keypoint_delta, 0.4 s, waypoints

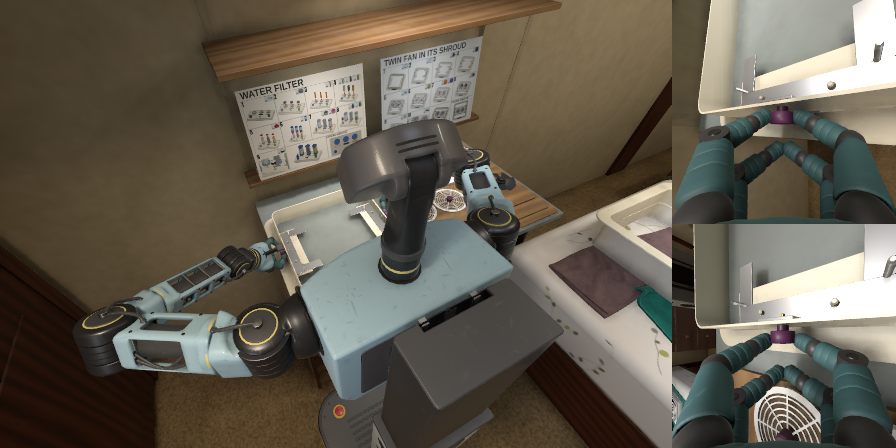R 151 783 804, -13 76 -63, -33 57 75, 19, tips 18 -19 131, 19 17 130, -19 7 128, -19 -6 128. L -236 784 636, 28 69 66, 34 57 -75, 18, tips 19 15 130, 19 -19 131, -19 -6 127, -19 6 127. Base. Camera 828, -4 72 70, 100 6 0

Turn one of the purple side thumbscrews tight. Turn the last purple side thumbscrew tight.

R500500501496508510506491487t500510496i501490497m500498499r500502499 L491487519519518454511527473t500504500i500496500m500496500r500504500 B500500500
